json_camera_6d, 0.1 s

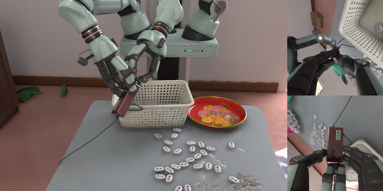R -53 -21 854, 51 83 23, -48 5 88, 43, tips 0 -35 176, 15 31 178, -15 31 178. L -25 -54 879, -42 86 -30, 66 52 55, 0, tips 0 12 176, 15 -6 176, -15 -13 178. Camera 572, -1 -88 -47
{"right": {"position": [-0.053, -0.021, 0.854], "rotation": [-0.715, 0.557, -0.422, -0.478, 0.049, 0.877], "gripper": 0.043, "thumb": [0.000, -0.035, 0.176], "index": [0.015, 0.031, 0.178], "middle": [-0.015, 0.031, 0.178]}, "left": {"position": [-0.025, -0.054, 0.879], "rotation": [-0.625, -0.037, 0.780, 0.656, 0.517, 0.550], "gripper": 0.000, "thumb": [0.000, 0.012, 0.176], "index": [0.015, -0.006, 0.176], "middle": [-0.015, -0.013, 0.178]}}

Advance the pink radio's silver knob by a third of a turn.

{"right": {"position": [-0.051, -0.024, 0.854], "rotation": [-0.712, 0.560, -0.424, -0.481, 0.052, 0.875], "gripper": 0.029, "thumb": [0.000, -0.005, 0.165], "index": [0.015, 0.007, 0.170], "middle": [-0.015, 0.008, 0.170]}, "left": {"position": [-0.024, -0.056, 0.880], "rotation": [-0.624, -0.038, 0.781, 0.656, 0.519, 0.549], "gripper": 0.000, "thumb": [0.000, 0.013, 0.175], "index": [0.015, -0.006, 0.176], "middle": [-0.015, -0.014, 0.178]}}
